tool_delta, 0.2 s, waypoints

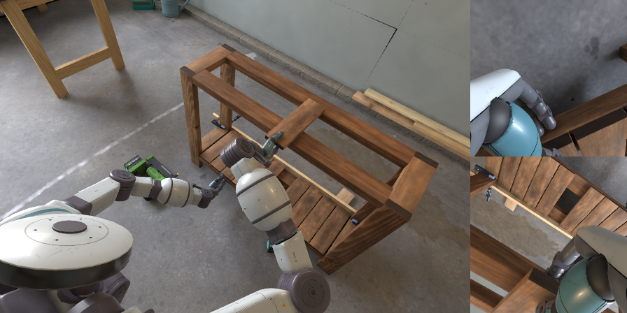R 215 786 672, 67 -7 74, 5 100 5, 14, tips 22 38 154, 30 72 155, 6 73 154. L -3 1432 880, 50 0 87, 1 -100 -1, 30, tips 22 -33 153, 30 -83 154, 6 -83 154. Base. Camera 1585, 5 80 59, 100 -6 0

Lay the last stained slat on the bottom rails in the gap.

R500482485519500500486t503531488i499480492m501491496 L500500501500500500501t499501500m499497502 B500500500
